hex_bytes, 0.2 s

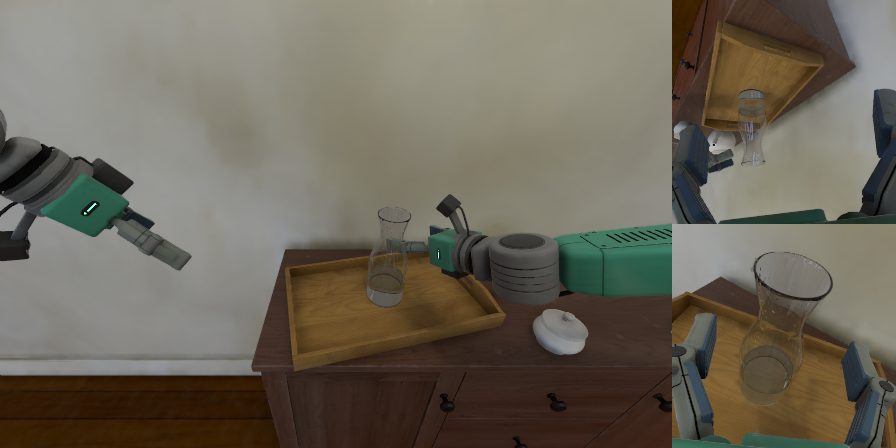R 159 289 443, -39 34 86, 91 0 42, 96. L -250 213 308, 34 85 40, -76 0 65, 116. Base. Head 0 30. Camera 407, 0 50 86, 100 0 0

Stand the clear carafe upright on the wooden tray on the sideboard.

8138016E48008008002CC7FF7FA7FE800800800000800800800800800
